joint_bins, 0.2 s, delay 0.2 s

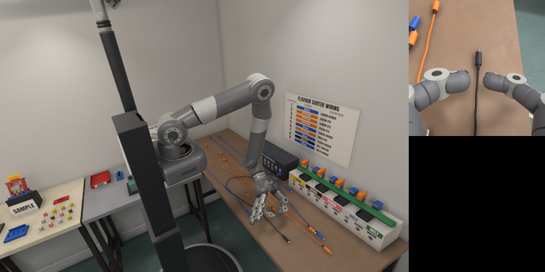R joints 18 69 9 119 102 -75 107, 380 -271 80, -13 -80 -59, -99 4 17, 13, tips 0 -19 158, 30 125 157, 0 17 160, -30 124 157. Torso joints 945. Base. Camera -148 -779 882, 36 82 -45, 88 -46 -14

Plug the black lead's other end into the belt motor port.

133 129 128 125 127 134 124 24 128 128 128 128 128 128 128 128 128 128 128 128 128 128 128 128
